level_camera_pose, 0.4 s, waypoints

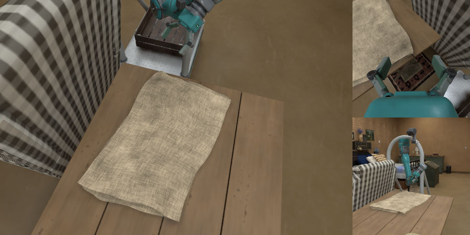R 3 529 566, -61 61 -50, -64 0 77, 96. Camera 1463, 4 89 45, 100 -4 0
R501632392439561450436500577096

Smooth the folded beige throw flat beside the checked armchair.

done
